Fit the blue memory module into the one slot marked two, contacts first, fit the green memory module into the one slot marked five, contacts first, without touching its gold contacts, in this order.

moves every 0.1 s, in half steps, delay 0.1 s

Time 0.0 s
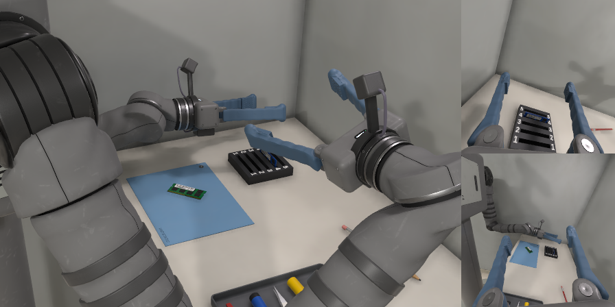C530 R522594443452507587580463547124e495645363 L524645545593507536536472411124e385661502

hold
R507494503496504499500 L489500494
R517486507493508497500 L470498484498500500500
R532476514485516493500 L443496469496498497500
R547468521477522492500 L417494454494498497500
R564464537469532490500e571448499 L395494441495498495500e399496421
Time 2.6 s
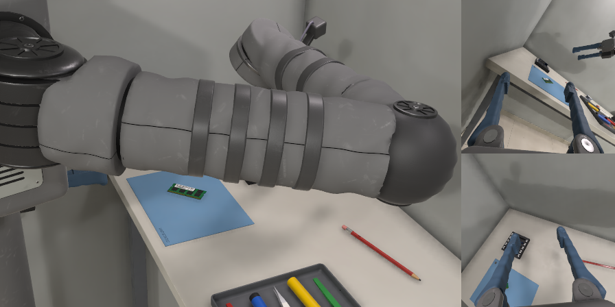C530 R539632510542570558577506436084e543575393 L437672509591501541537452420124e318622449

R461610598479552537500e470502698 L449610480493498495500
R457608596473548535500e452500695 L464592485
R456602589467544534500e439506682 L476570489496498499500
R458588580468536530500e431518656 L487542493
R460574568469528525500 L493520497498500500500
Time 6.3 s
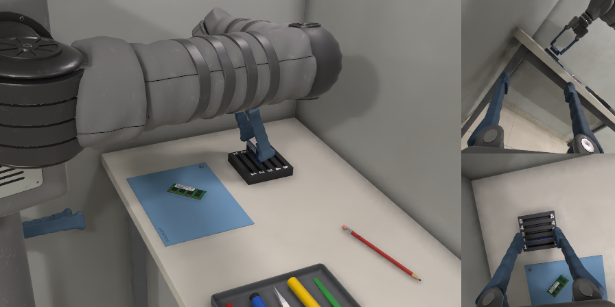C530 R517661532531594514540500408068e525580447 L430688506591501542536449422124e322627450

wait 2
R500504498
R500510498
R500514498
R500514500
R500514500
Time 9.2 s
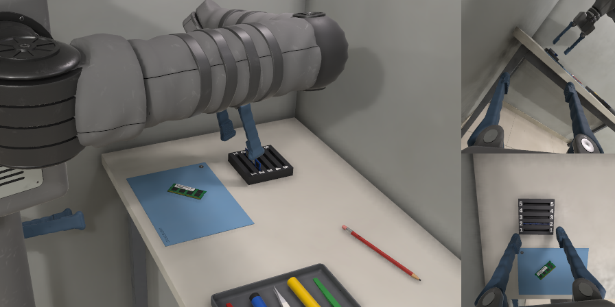C530 R504657523521597509565493424068e527575445 L430688506591501542536449422124e322627450

R403512434476442518500
R408522438478444518500
R422530448482450517500
R437536457486458518500
R457538471489466514500
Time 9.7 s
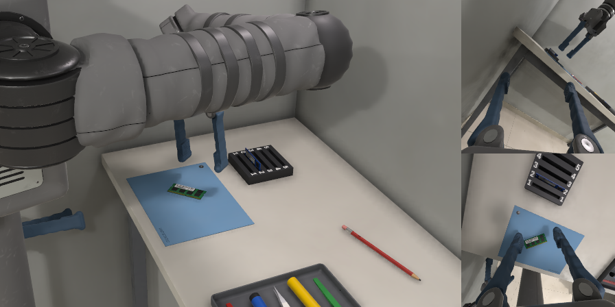C530 R487662512507600501589494454068e527576444 L430688506591501542536449422124e322627450

R473538481492476511500
R485536491495484507500
R494534497
R500522500
R500512500
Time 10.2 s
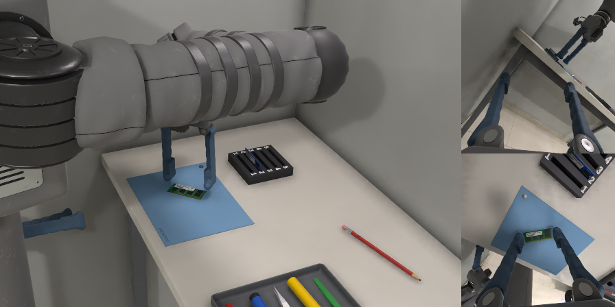C530 R485669510503600498593497463068e527580444 L430688506591501542536449422124e322627450

hold
hold
hold
R500506500
R502510500
R502514500
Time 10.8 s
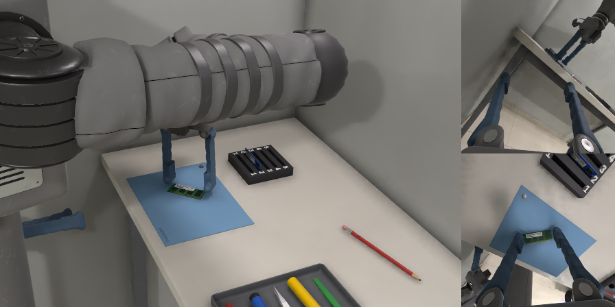C530 R485670510503600498593497463068e527581444 L430688506591501542536449422124e322627450

R502512500
R500510500
R500508500
hold
hold
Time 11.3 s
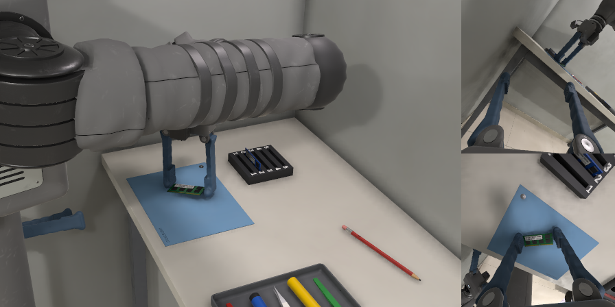C530 R485672510503600499593497463068e526582444 L430688506591501542536449422124e322627450

R500502500500502498491
hold
hold
R502502500500500500500
R502504500500500500496
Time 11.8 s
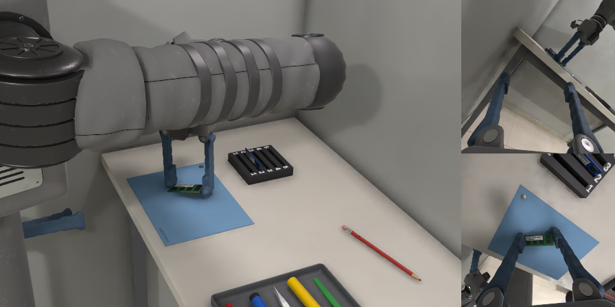C530 R485672510503600499593497462060e526582444 L430688506591501542536449422124e322627450

hold
hold
R500504502500492498500
R499504506500484498500
R496504509500474498500
R493504513500466500500
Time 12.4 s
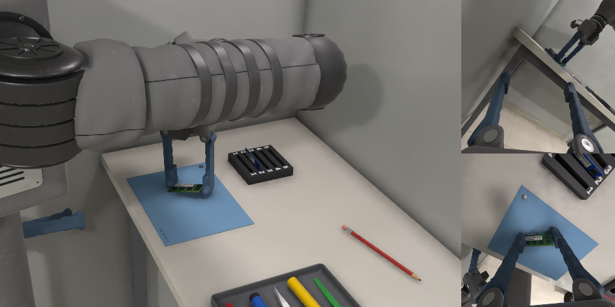C530 R485672511503600499595497469059e526582444 L430688506591501542536449422124e322627450

R491504515500458500500
R487504516500454500500
R485506515500452500500
R483506515500452500500
R481506513500452498500
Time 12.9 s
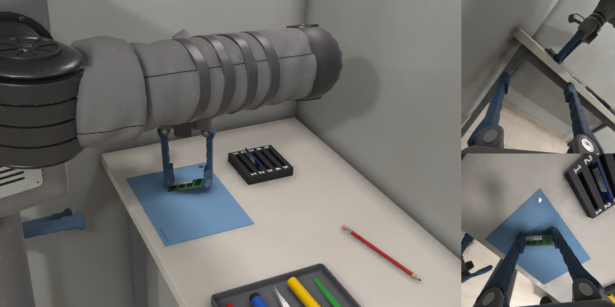C530 R483671514503600501600497501058e524579447 L430688506591501542536449422124e322627450

R481506513500452498500
R480506510500450500500
R480506510500450500500
R478508508500452500500
R478508508500452500500
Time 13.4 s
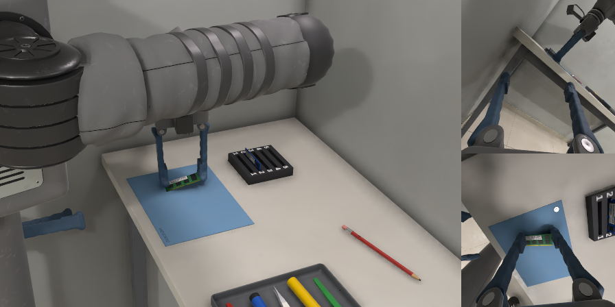C530 R481671516503600502595497532058e522577451 L430688506591501542537449422124e322627450

R477506506500452500500
R475508503500452500500e489502512
R475508501500452500500
R475508501500452500500
R476508499500452500500
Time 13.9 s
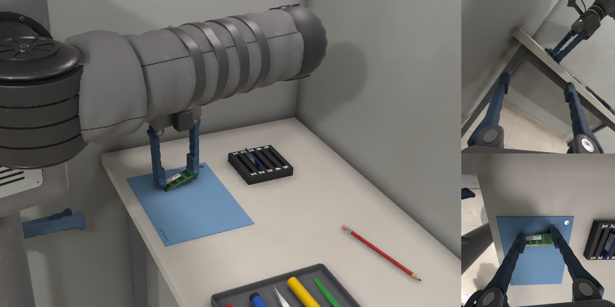C530 R477671518503600503578496562058e520575453 L430688506591501542536449422124e322627450

R474508495500454500500
R472508485500464500500
R470508474500476500500
R468508463
R469508459498494500500
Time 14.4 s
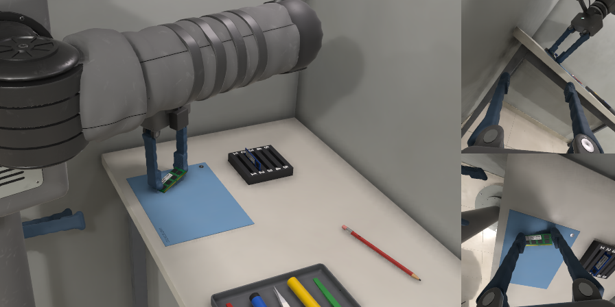C530 R472671516502600504559495581058e519573454 L430688506591501542536449422124e322627450

R476508467
hold
R490508488
R493508493500500502500
hold
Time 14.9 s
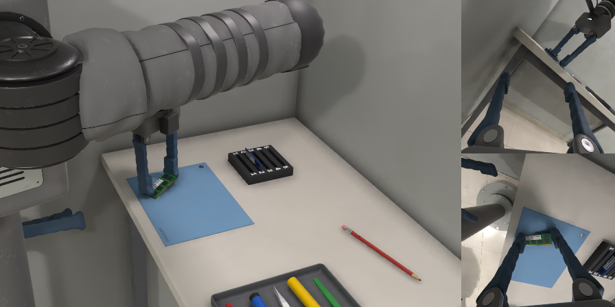C530 R469671513502600503558496581058e520573454 L430688506591501542536449422124e322627450

hold
R487508481
R477508469
R474508466500494500500
R473508470500484500500
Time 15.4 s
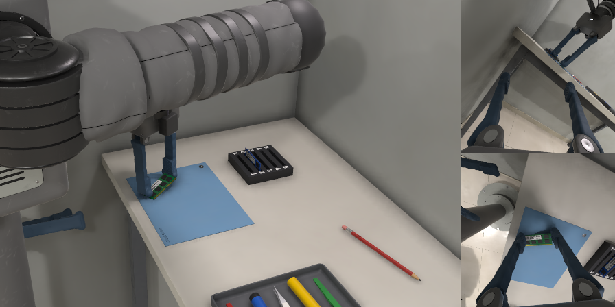C530 R468671510502600503558497581058e520573453 L430688506591501542536449422124e322627450

R477508481500474500500
R475508483500464500500
R475510483500458500500
R473510481498454500500
R476512479498452502500
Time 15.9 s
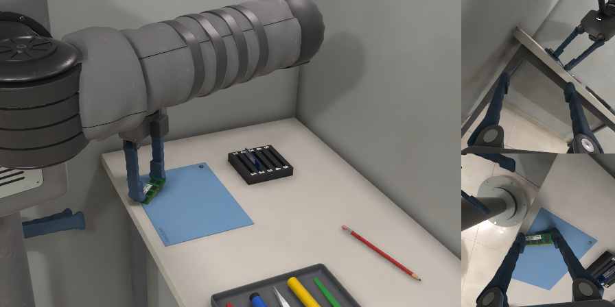C530 R464671508501600504538496592058e519571455 L430688506591501542536449422124e322627450

R476512477498452502500
R478512475500452502500
R479512473500452500500
R481510474500452500500
R482508476500454500500
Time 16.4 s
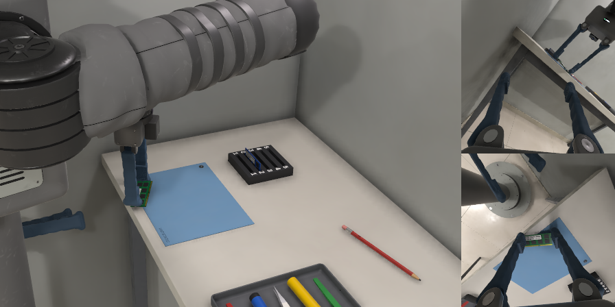C530 R459672504500600504500496600059e517568456 L430688506591501542536449422124e322627450

R485508475500454502500
R487508473500454502500
R488508475500456502500
R492506478500460502500
R495508483500468502500
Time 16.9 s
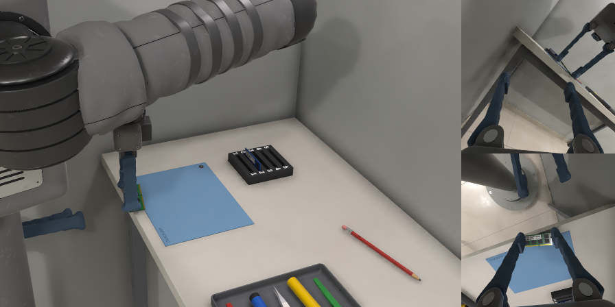C530 R456672500499600503471497596059e517565457 L430688506591501542536449422124e322627450

R497508485500476500500
hold
hold
R501508494500498502500
hold
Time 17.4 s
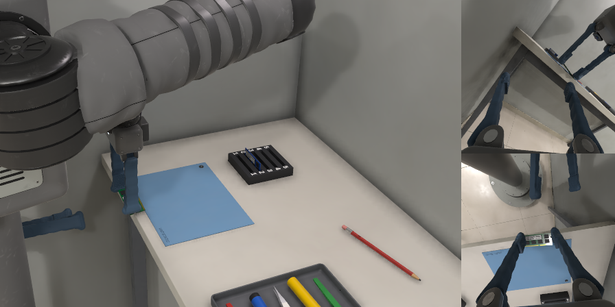C530 R455672498499600503458497591059e516564457 L430688506591501542536449422124e322627450

hold
hold
R503506494
R503504494
R503502494
hold
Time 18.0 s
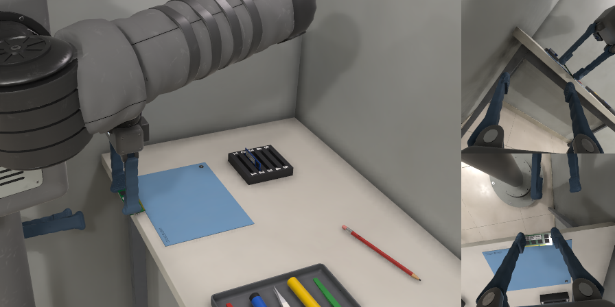C530 R455672498499600503457497590059e517564457 L430688506591501542536449422124e322627450

R502500498
R500498500500502500521
R500494500503502496500
R500490500506500491500
R498490500507500483500
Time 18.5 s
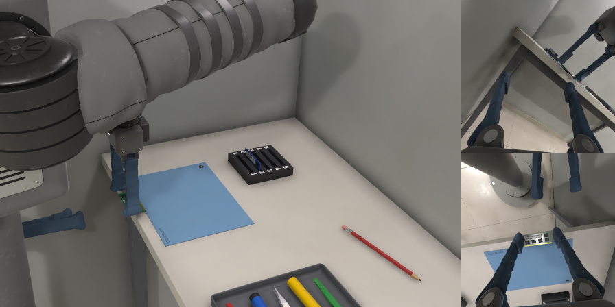C530 R456671497501600504458497591080e516563457 L430688506591501542536449422124e322627450

R496494497511500476500
R494500497513500466500e437478551
R495502495516500460500e424490559
R493504495517500456500e417504561
R495504495519500457500e413514559
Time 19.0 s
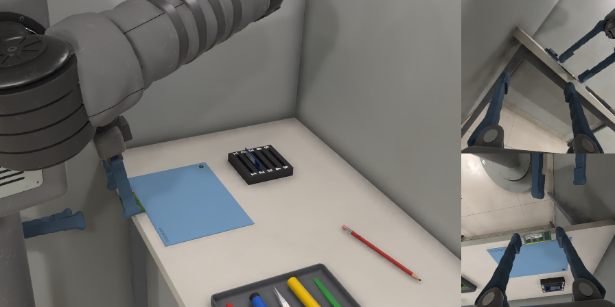C530 R455671497524596513457499590080e504560467 L430688506591501542537449422124e322627450

R493504497515500462500e421522550
R494504497514500468500e447546535
R496504499508500477500e474552517
R498502498507500485500e491546506
hold
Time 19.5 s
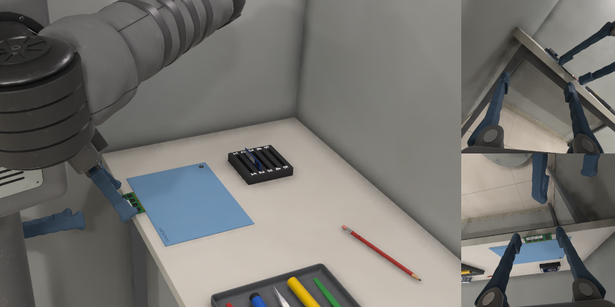C530 R454672496544587521457500590080e494568474 L430688506591501542536449422124e322627450

hold
hold
hold
R498510498e500514500
R499518496498500500497e500524500
R501524496e500528500
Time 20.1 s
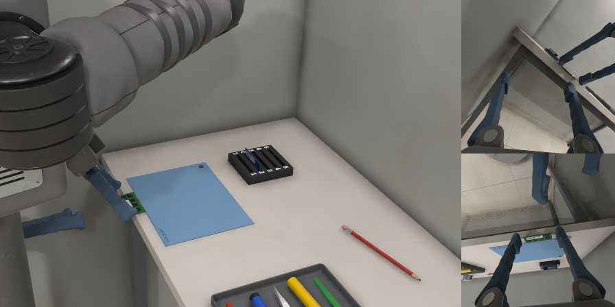C530 R453673496545587521457500590080e494571474 L430688506591501542536449422124e322627450

R502522498e500522500
Re500514500
hold
hold
R500500500500500500483
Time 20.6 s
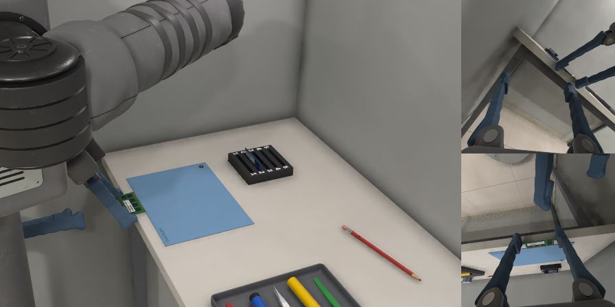C530 R454676495545587521457501590077e494573474 L430688506591501542536449422124e322627450

hold
hold
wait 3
R502488500
R504476501
R513464505
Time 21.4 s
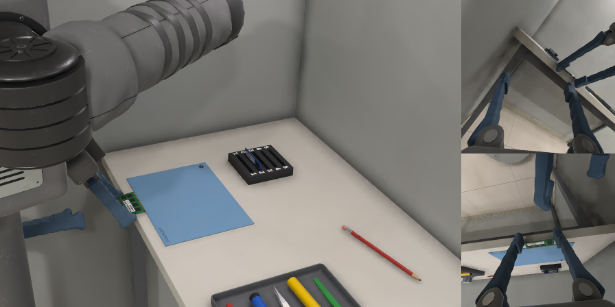C530 R454674495545587521457500590068e494572474 L430688506591501542536449422124e322627450

R521460508
R524464511
R522470510
R515482507
hold
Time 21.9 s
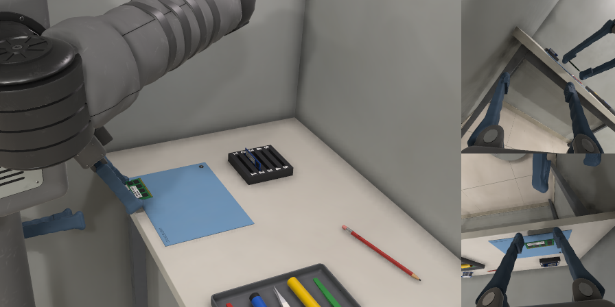C530 R458667497545587521457500590068e498566471 L430688506591501542536449422124e322627450

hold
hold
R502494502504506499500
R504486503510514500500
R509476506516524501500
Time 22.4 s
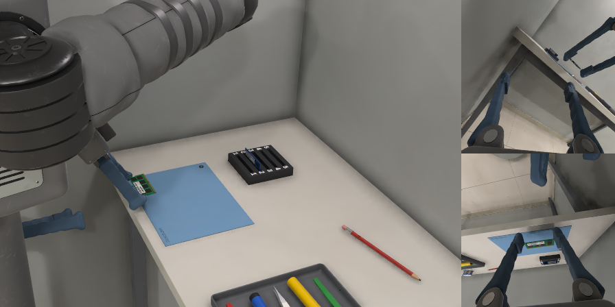C530 R459666498546586521460499592068e498565471 L430688506591501542536449422124e322627450

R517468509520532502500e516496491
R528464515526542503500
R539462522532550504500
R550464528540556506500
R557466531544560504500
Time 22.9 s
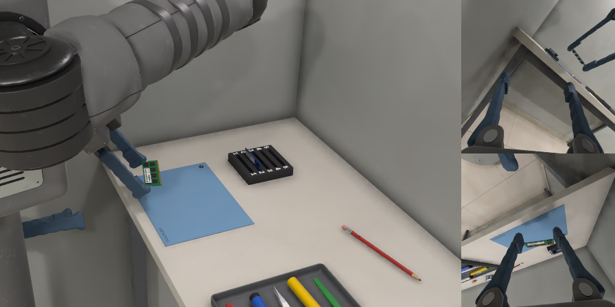C530 R465659501550583523490479597068e503564468 L430688506591501542536449422124e322627450

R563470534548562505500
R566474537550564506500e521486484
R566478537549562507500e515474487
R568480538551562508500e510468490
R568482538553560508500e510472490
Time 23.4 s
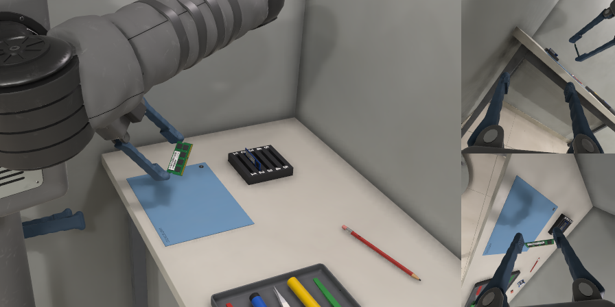C530 R479653509558577527534447578068e507561465 L430688506591501542536449422124e322627450

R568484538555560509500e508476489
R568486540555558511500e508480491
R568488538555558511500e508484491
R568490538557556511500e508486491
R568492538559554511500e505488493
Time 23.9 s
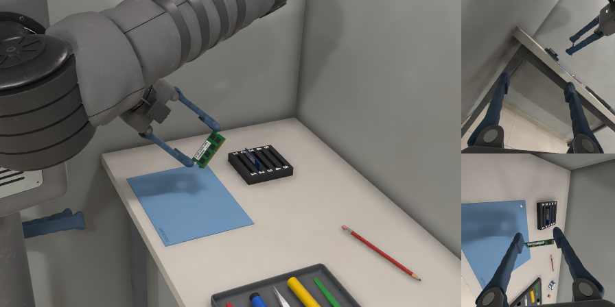C530 R493650517565570529563428530068e509557463 L430688506591501542536449422124e322627450

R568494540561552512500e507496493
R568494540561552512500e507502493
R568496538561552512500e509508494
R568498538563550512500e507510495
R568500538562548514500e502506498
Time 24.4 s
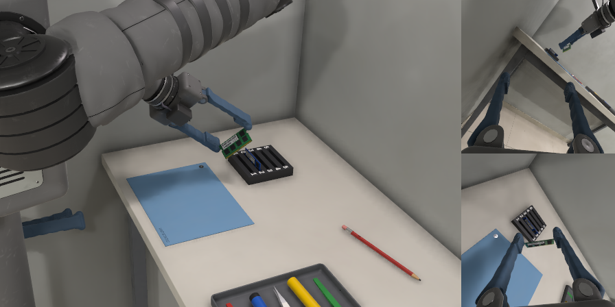C530 R508649525572562532569434472068e511557461 L430688506591501542536449422124e322627450

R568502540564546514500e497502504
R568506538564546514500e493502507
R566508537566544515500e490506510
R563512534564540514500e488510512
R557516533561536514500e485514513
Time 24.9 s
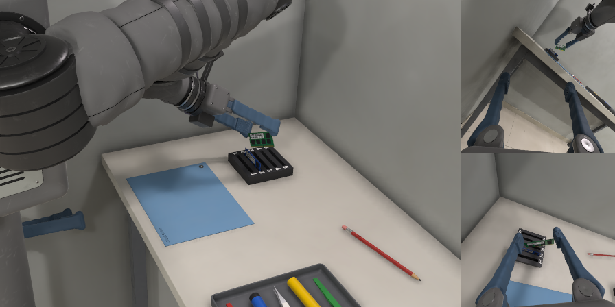C530 R522651533577553534557466425068e509559463 L430688506591501542537449422124e322627450

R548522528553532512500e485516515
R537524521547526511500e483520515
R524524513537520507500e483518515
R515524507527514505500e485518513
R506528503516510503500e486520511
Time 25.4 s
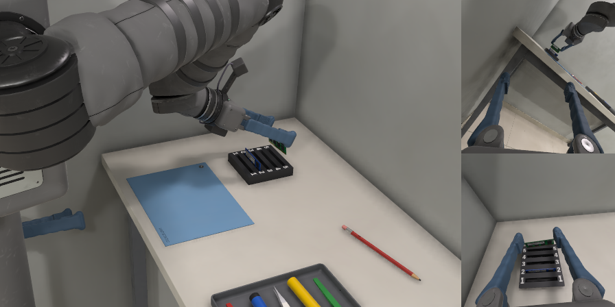C530 R530656537581547536542498409068e506562466 L430688506591501542537449422124e322627450

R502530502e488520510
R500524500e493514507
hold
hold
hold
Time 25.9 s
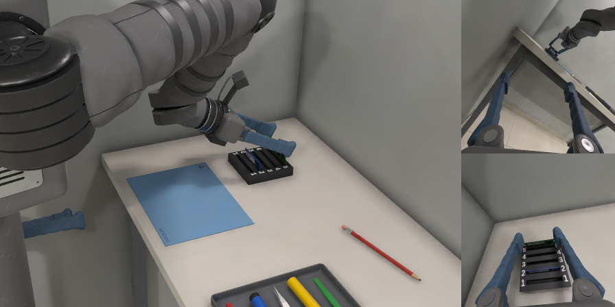C530 R530660537581547536540500409068e504565467 L430688506591501542536449422124e322627450

R500500500
hold
R500500500499500504500
R500498500498500510500
R500498500495500513500
R500496502495498513500
R500498500496498511500
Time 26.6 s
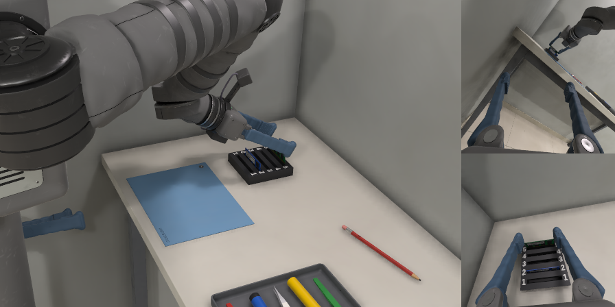C530 R530659537578552535540500408068e507564465 L430688506591501542536449422124e322627450

hold
hold
hold
R498504500498502498500
R498506500499502496500
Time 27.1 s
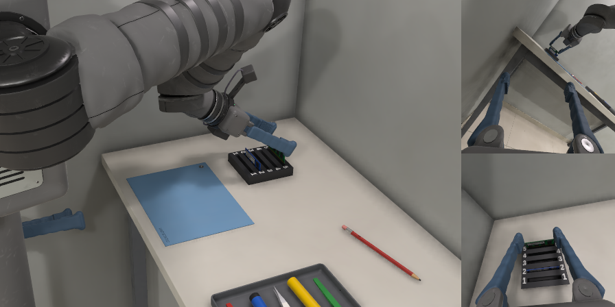C530 R530660537576555534541500409068e508563464 L430688506591501542536449422124e322627450

R498510500
R500512500
R500514500
R500516500
R500514500
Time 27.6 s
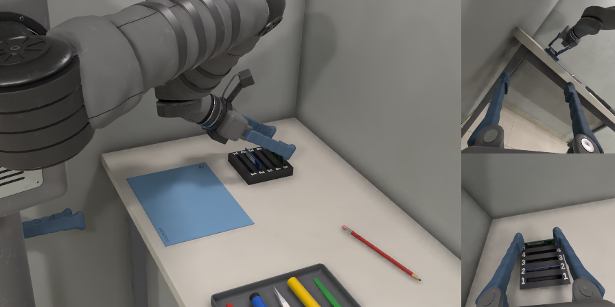C530 R530662537577554534540500408068e507566465 L430688506591501542536449422124e322627450

R500512500
R500510502
R500508500
R500506500
hold
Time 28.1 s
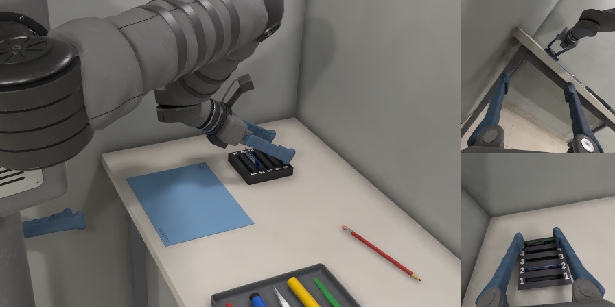C530 R530664537577553534540500408068e507568466 L430688506591501542536449422124e322627450

hold
R500500500
R500498500500500500513
hold
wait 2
R500496500500500500509
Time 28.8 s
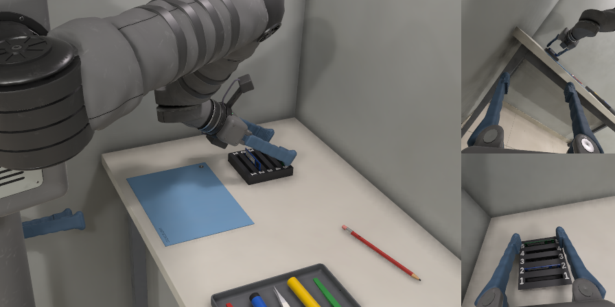C530 R530664537577553534540500408081e507568465 L430688506591501542536449422124e322627450

R500480500
R498460500500500500507
R489438496
R475426491
R461422482
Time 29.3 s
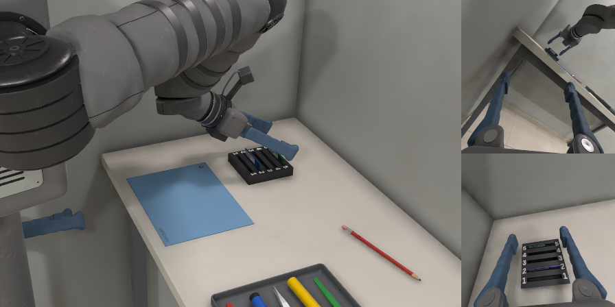C530 R528655537577553534541500409097e507560464 L430688506591501542536449422124e322627450

R453422479500500500503
R455434479e480436500
R464450485
R480472490
R491488496
